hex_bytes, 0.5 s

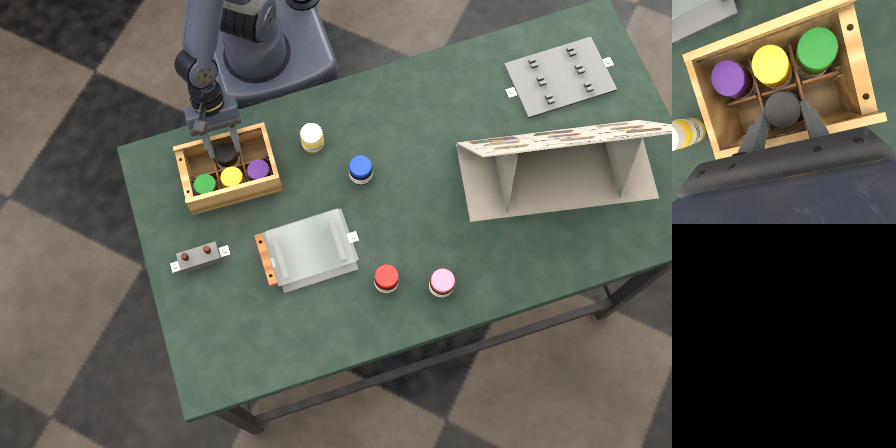R -323 1588 733, 11 91 -39, -96 0 -27, 48. Base. Camera 1652, -4 94 33, 100 5 0

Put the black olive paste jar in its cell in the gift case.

7F07ED8168008008006E4800800800
